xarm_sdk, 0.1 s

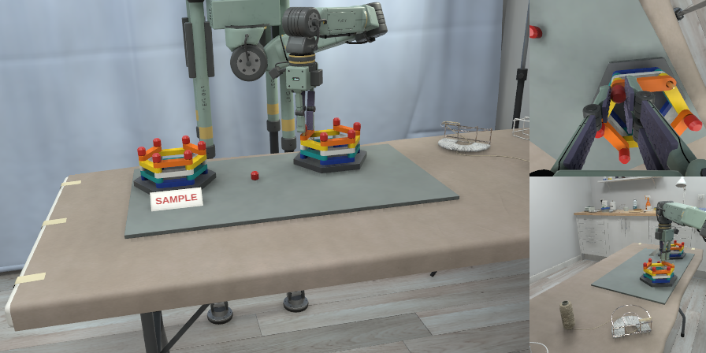R 573 75 115, 0 0 -100, -81 59 0, 16. Base. Camera 1828 -242 470, -92 16 -36, 18 98 -4
arm.set_servo_cartesian([573.1, 75.1, 115.0, 180.0, -0.1, -126.1])
arm.set_gripper_position(116)
base.move(0.0, 0.0, 0.0)

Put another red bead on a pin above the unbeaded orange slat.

arm.set_servo_cartesian([573.1, 75.6, 109.2, 180.0, -0.1, -126.1])
arm.set_gripper_position(1)
base.move(-0.2, -0.1, 0.0)
